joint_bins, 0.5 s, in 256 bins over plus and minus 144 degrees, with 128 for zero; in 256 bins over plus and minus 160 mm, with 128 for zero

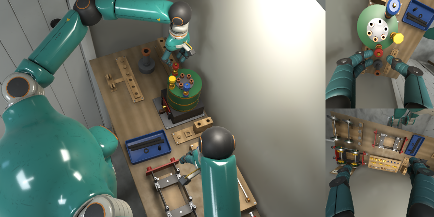R joints 126 98 -73 120 128 -109 -34, 294 -303 405, 1 -1 -100, 0 100 -1, 126, tips 0 -75 146, 12 74 147, -12 74 147. L joints 108 46 -75 74 -78 98 -130, 540 117 279, 0 1 -100, -100 3 0, 30, tips 0 24 145, 12 -23 147, -12 -23 147. Torso joints 472. Base. Camera 30 -445 1277, 31 38 -87, 80 -61 2

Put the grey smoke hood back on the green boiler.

128 128 128 128 128 128 128 255 128 128 128 128 128 128 128 128 128 126 136 129 132 129 129 131 182 128 153 128 128 104 128 128 104 127 128 128 128 128
